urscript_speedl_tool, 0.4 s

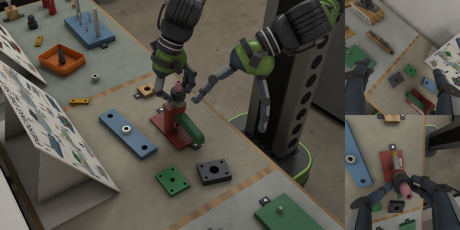R 11 683 812, 19 97 13, 80 -23 55, 37, tips 0 -29 145, 12 26 147, -12 25 147. L 119 571 615, -38 77 -52, -91 -19 38, 126, tips 0 75 145, 12 -74 147, -12 -74 147. Base. Camera 823, 0 69 73, 100 0 0

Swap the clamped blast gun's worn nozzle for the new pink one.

speedl(in_tool([0.005, 0.001, 0.001, 0.00, -0.23, 1.03]), a=5) # right
rq_move(221) # right
set_thumb([0.000, 0.073, -0.027]) # right
set_index([0.000, -0.045, -0.019]) # right
set_middle([0.000, -0.057, -0.020]) # right
speedl(in_tool([0.000, 0.000, 0.000, 0.00, 0.00, 0.00]), a=5) # left
rq_move(0) # left
set_thumb([0.000, 0.000, 0.000]) # left
set_index([0.000, 0.000, 0.000]) # left
set_middle([0.000, 0.000, 0.000]) # left
set_base([0.000, 0.000, 0.000])
